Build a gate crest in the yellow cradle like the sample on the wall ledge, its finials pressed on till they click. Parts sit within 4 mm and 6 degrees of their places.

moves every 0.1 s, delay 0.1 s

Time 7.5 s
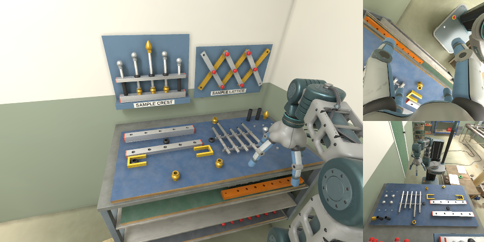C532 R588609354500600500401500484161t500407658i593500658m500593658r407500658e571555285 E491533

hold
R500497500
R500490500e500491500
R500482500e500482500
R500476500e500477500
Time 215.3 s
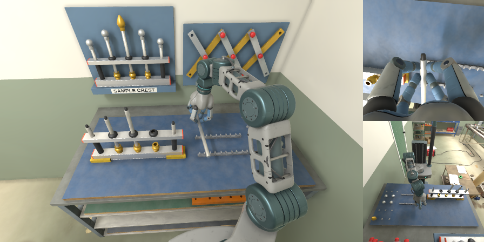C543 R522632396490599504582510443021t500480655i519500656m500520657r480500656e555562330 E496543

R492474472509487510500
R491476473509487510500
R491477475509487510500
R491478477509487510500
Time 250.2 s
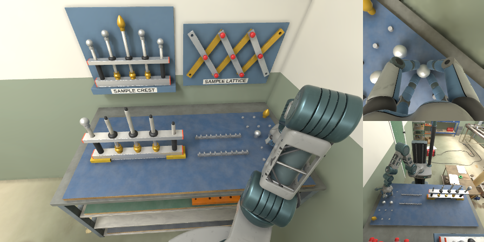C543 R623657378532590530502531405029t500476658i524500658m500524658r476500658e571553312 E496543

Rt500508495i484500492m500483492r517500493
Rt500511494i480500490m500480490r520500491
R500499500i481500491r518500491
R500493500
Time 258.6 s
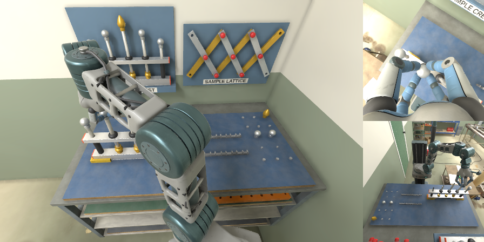C543 R432595364475590535595531490025t500478656i522500657m500521657r479500656e499551294 E496543

hold
R500499500
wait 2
R500502500
R501505500
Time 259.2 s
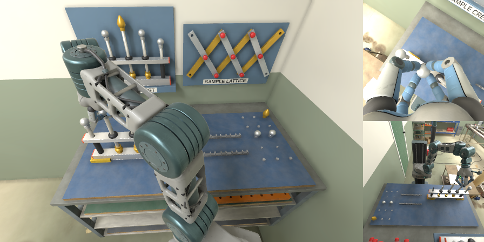C543 R431594364475590536595531490025t500478656i522500657m500521657r479500656e499552294 E496543

R501505500
R500504500
hold
hold
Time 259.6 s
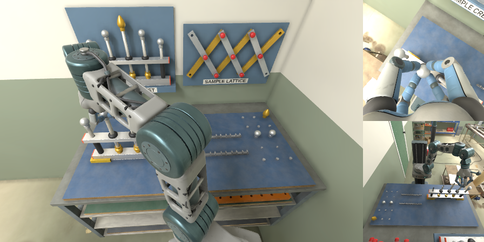C543 R431596364474590536595531490025t500478656i522500657m500521657r479500656e500551294 E496543

hold
R500501500t500513493i478500488m500478488r522500488
Rt500501500i499500500m500501500r499500500
R501495499t500498500i502500500m500502500r498500500
R502487498t500496500i504500500m500504500r496500500
R503478497t500491500i509500500m500509500r491500500
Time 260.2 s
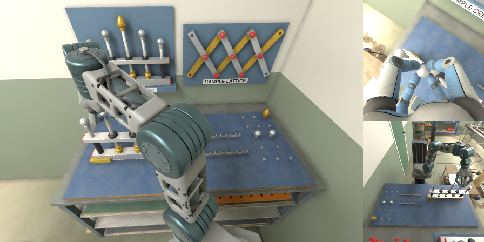C543 R432595364474590536595531490029t500476656i524500658m500524657r476500657e500551294 E496543

R504474495t500491501i509500500m500510500r491500500
R507475497t500494501m500507500
R512477500
R523481506t500499501m500501500r498500501
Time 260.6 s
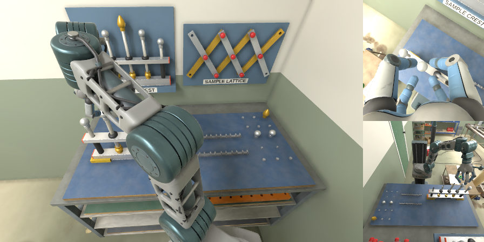C543 R434585363474590536595531491046t500467657i533500657m500533657r468500657e496552292 E496543

R532487511499502500500
R543492518498504500500
R548497521498505499500
R551501522497507499500
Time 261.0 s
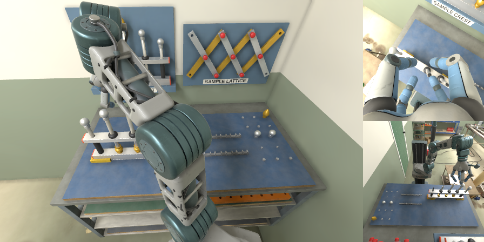C543 R449579368475590535594531487048t500467658i533500657m500533657r466500658e499551293 E496543

R551503522497508499500
R552506523497509499500
R551507522497509499500
R550509521497510499500
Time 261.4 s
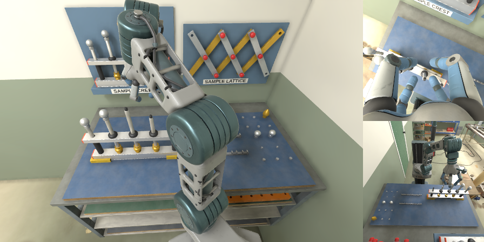C543 R470581377480592534592529475048t500467658i533500657m500533657r466500658e511551299 E496543

R551510521497511499500
R551510521497511499500
R551511521497512499500
R550512520497513499500
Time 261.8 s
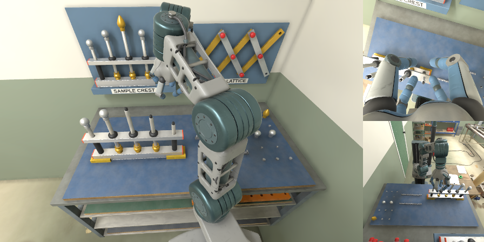C543 R492585386487594533587526459048t500467658i533500657m500533657r466500658e523551305 E496543

R550513520498513499500
R550514520498513499500
R551514520498513500500
R549513519499514500500
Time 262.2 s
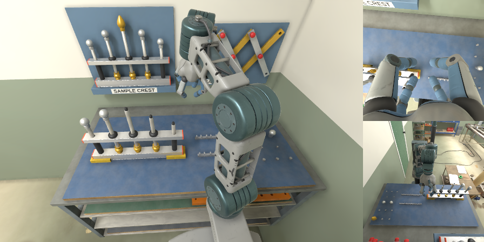C543 R513591395494595531578524442048t500467658i533500657m500533657r466500658e533551311 E496543

R550514518499514499500
R549515518499514499500e515502508
R549515518500514499500e515502508
R550516518500514499500
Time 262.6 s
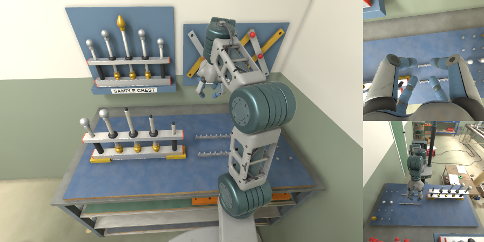C543 R535597402501596530565522427048t500467658i533500657m500533657r466500658e543552315 E496543

R550516517500515499500
R550518517501514499500
R549518517501514499500
R550518516501513499500
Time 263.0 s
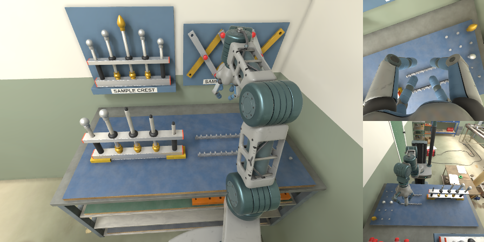C543 R559605411509595528546521414048t500467658i533500657m500533657r466500658e551554323 E496543

R548519517501513499500
R548520516502513499500
R549520515502512499500
R549522515502511499500
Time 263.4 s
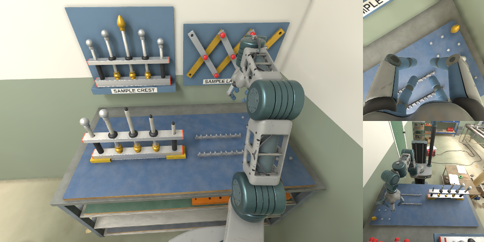C543 R577612417515595527531522408048t500467658i533500657m500533657r466500658e556557328 E496543

R548523515502510499500
R548524515502510499500
R547524514501509499500
R547526514501506500500
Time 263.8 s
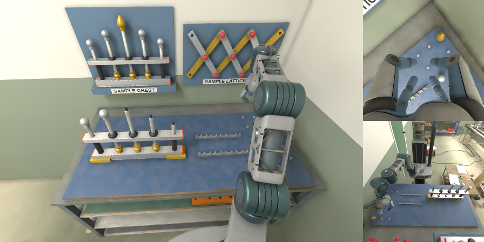C543 R598622423520594526517523404048t500467658i533500657m500533657r466500658e564562336 E496543

R546527514501504500500
R544529513
R540530513
R533528511501500499500
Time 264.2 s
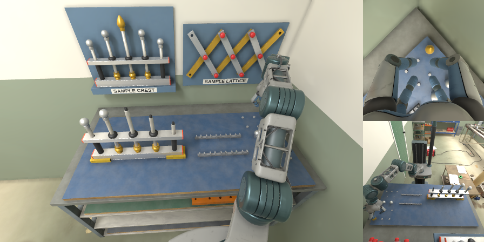C543 R617634428521594525512523403048t500467658i533500657m500533657r466500658e574572345 E496543

R525525509
R514520507
R507515506
R503507503
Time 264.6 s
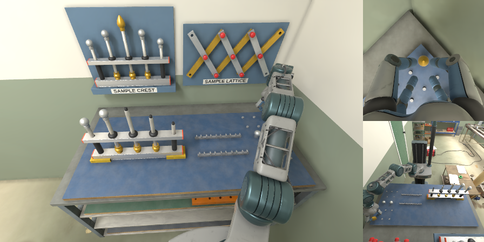C543 R626644432522594526512524404048t500467658i533500657m500533657r466500658e581581350 E496543

R501502501
hold
hold
R501506502
R503512504
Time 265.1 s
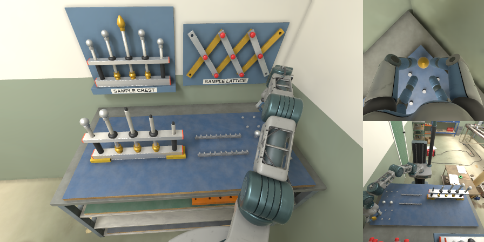C543 R626646433522594526512524404048t500467658i533500657m500533657r466500658e582583351 E496543

R505520506
R505524506
R504521505
R503514505
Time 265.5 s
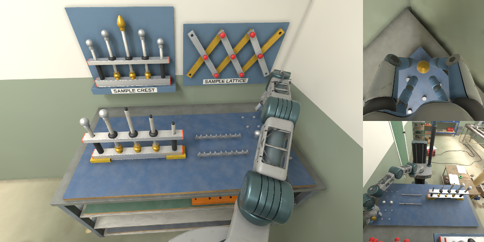C543 R628654435522594526512524404048t500467658i533500657m500533657r466500658e583589353 E496543

R501507503
R500503501
R500500500
hold
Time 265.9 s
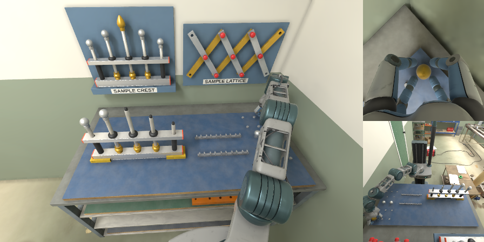C543 R629657436522594526512524404048t500467658i533500657m500533657r466500658e584591354 E496543

Rt500505500i495500500m500496500r506500500
hold
Rt500505500m500496500r506500500
Rt500505500i495500500m500496500r506500500
Rt500505500i495500500m500496500r506500500
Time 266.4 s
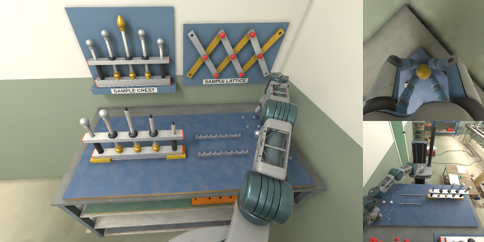C543 R629657436522594526512524404040t500471658i529500657m500530657r471500658e584590354 E496543

Rt500505500i495500500m500496500r506500500
Rt500500499i501500500m500496501r501500500
Rt500502499i498500499m500499500r503500499
Rt500506497i491500496m500493497r510500496
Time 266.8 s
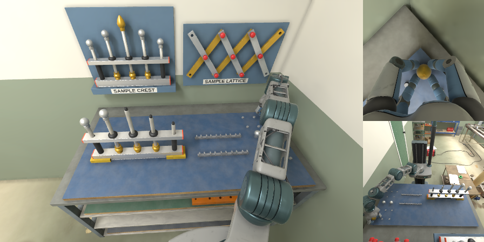C543 R629657436522594526512524404033t500474658i527500658m500527658r475500659e584590354 E496543

Rt500511495i483500493m500487493r517500492
R500499500t500514494i480500491m500482491r521500490
R500493500t500513495r520500490
R500486500
